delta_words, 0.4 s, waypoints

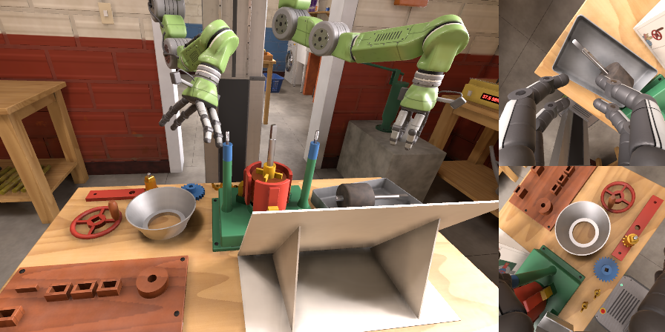R -145 268 585, -29 85 -43, -70 11 70, 126, tips 18 -101 127, 18 102 129, -18 102 129, -18 -102 129. L 441 270 641, 0 100 0, -67 0 -74, 33, tips 19 25 147, 18 -25 147, -18 -24 147, -18 25 146. Base. Camera 490, 3 50 86, 100 -5 0

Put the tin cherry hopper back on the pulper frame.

R left 22 down 18 near 31 tipaway 8 cw 13 tipright 9t500500500i500500500m500500500r500499499 L right 0 open 1t500500500i500500500m500500500r500499500 B499500500
